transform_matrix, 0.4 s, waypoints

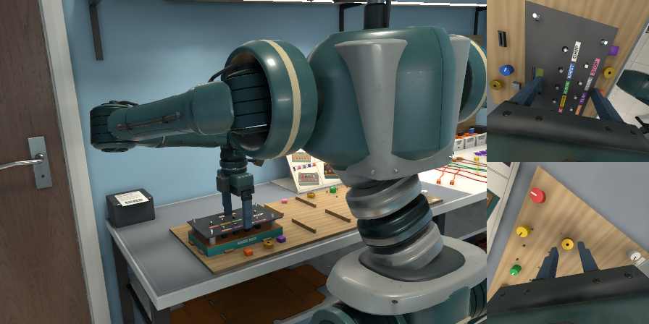R 448 -460 52, 1 0 -100, -68 -73 -1, 38. L 373 110 69, -2 1 -100, -100 -2 2, 93. Base. Camera -488 539 448, 86 -45 -24, -48 -88 -6
right matrix: 0.735 -0.678 0.007 0.448 -0.678 -0.735 0.000 -0.460 0.005 -0.005 -1.000 0.052; gripper: 0.038
left matrix: 0.015 -1.000 -0.019 0.373 -1.000 -0.016 0.006 0.110 -0.006 0.018 -1.000 0.069; gripper: 0.093
base: 0.000 0.000 0.000

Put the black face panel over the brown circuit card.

right matrix: 0.735 -0.678 0.008 0.448 -0.678 -0.735 0.000 -0.460 0.006 -0.005 -1.000 0.052
left matrix: 0.016 -1.000 -0.019 0.373 -1.000 -0.016 0.005 0.110 -0.006 0.019 -1.000 0.064; gripper: 0.080
